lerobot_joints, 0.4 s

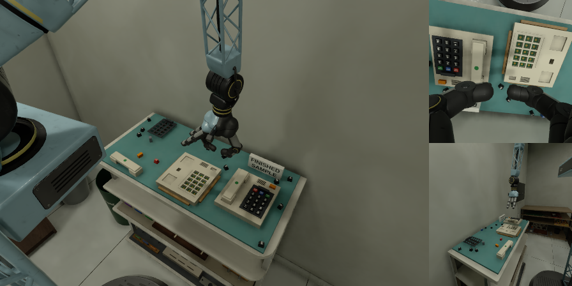R joints 31 51 3 120 -5 10 -110, 526 -242 251, 0 3 -100, 8 100 3, 18, tips 0 -22 158, 30 123 159, 0 19 160, -30 123 159. Torso joints 904. Base. Camera -98 -452 896, 69 25 -68, 37 -93 3
{"j1.pos": 30.7, "j2.pos": 50.8, "j3.pos": 2.9, "j4.pos": 120.3, "j5.pos": -4.6, "j6.pos": 9.6, "j7.pos": -110.0, "grip.pos": 12, "thumb_x.pos": 0.0, "thumb_y.pos": -21.9, "thumb_z.pos": 157.6, "index_x.pos": 30.3, "index_y.pos": 122.7, "index_z.pos": 158.8, "middle_x.pos": 0.0, "middle_y.pos": 19.4, "middle_z.pos": 159.9, "ring_x.pos": -30.3, "ring_y.pos": 122.7, "ring_z.pos": 158.8, "t1.pos": 904.4, "forward.pos": 0.0, "left.pos": 0.0, "turn_left.pos": 0.0}

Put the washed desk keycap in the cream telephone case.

{"j1.pos": 19.2, "j2.pos": 54.4, "j3.pos": 2.9, "j4.pos": 122.1, "j5.pos": -0.7, "j6.pos": 3.8, "j7.pos": -101.1, "grip.pos": 12, "thumb_x.pos": 0.0, "thumb_y.pos": -22.2, "thumb_z.pos": 157.5, "index_x.pos": 30.3, "index_y.pos": 125.0, "index_z.pos": 156.7, "middle_x.pos": 0.0, "middle_y.pos": 18.9, "middle_z.pos": 159.8, "ring_x.pos": -30.3, "ring_y.pos": 125.0, "ring_z.pos": 156.7, "t1.pos": 904.5, "forward.pos": 0.3, "left.pos": 0.0, "turn_left.pos": 0.0}
